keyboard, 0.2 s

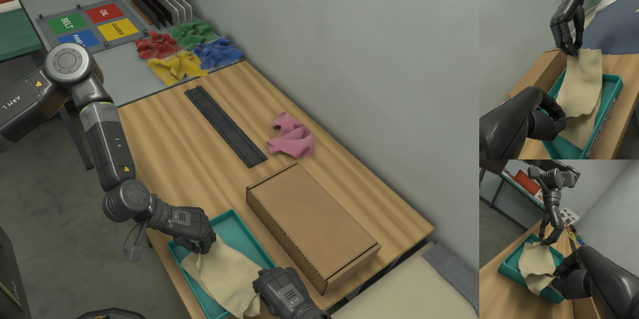R 47 746 284, -21 91 35, -46 -41 79, 0, tips 16 44 123, 20 56 126, 4 52 125, -13 49 122, -28 50 109. L -94 776 398, 11 99 1, -99 11 -5, 0, tips 16 -42 123, 20 -57 126, 5 -55 125, -12 -50 122, -27 -51 109. Base. Camera 841, 0 76 65, 100 0 0

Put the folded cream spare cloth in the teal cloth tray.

R> r3 s3 thumb 0 2 -1 index 0 -1 0 middle 0 -1 -1 ring 0 -1 0 little 0 -1 0 L> d1 s2
